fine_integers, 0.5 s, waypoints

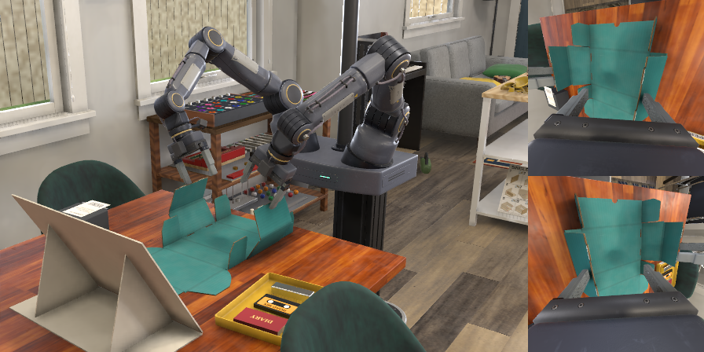R 554 -114 170, -3 49 -87, -5 87 49, 100. L 542 95 170, 3 -49 -87, -4 87 -49, 100. Base. Camera 1764 1095 734, -74 -60 -31, -63 78 0
55355,-11371,17007,865,-30255,-7897,9975,54212,9453,16982,-733,30214,-7892,9976,0,0,0

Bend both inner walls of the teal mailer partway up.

55367,-14572,16007,863,-30203,-8078,9962,54200,12655,15982,-765,30175,-8096,9963,-18,2,1
